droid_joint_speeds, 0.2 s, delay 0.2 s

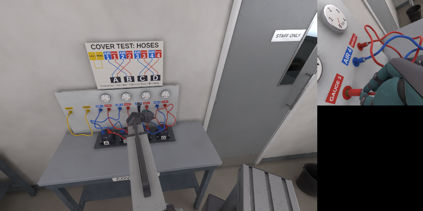R joints 50 86 56 130 44 -22, 429 -613 1060, 62 -70 -35, -78 -51 -37, 9, tips 21 42 120, 21 58 122, 4 74 122, -11 74 120, -24 69 108. Torso joints 699. Base. Head -64 35. Camera -10 91 1696, 35 -74 -58, -90 -43 0

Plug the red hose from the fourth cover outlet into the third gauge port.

[0.01, 0.01, 0.004, 0.01, 0.00, -0.02, 1.00, 0.000, 0.000, 0.000, 0.000, 0.000, 0.000, 0.000, 0.000, 0.000, 0.000, 0.000, 0.000, 0.000, 0.000, 0.000, 0.000, 0.000, 0.000, 0.00, 0.00, 0.00]
